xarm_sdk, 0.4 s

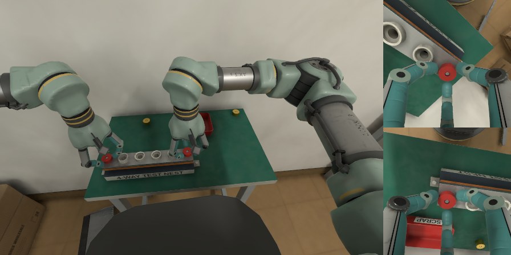R 409 -40 85, 0 0 -100, 40 92 0, 33, tips 0 -24 147, 22 13 147, -22 12 147. L 420 203 86, 0 0 -100, -91 40 0, 33, tips 0 25 146, 22 -12 146, -21 -12 147. Base. Camera 105 -10 502, 69 -10 -72, -14 -99 0
right.set_servo_cartesian([409.0, -40.1, 85.5, -179.9, -0.1, 156.5])
right.set_gripper_position(200)
right.move_thumb(0.0, -24.0, 146.6)
right.move_index(21.7, 12.5, 146.5)
right.move_middle(-21.7, 12.5, 146.6)
left.set_servo_cartesian([419.5, 203.1, 85.9, -179.9, 0.0, -113.8])
left.set_gripper_position(199)
left.move_thumb(0.0, 24.6, 146.3)
left.move_index(21.6, -12.5, 146.3)
left.move_middle(-21.2, -12.2, 146.9)
base.move(0.0, 0.0, 0.0)

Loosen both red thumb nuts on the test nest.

right.set_servo_cartesian([409.1, -40.3, 80.2, -179.9, -0.1, 157.6])
right.set_gripper_position(135)
right.move_thumb(0.0, -22.2, 146.4)
right.move_index(15.3, 8.8, 146.5)
right.move_middle(-16.3, 9.2, 146.6)
left.set_servo_cartesian([419.5, 203.4, 80.3, -180.0, 0.0, -113.0])
left.set_gripper_position(63)
left.move_thumb(0.0, 20.8, 146.3)
left.move_index(15.3, -9.3, 146.3)
left.move_middle(-15.4, -9.1, 146.3)
base.move(0.1, 0.0, 0.0)
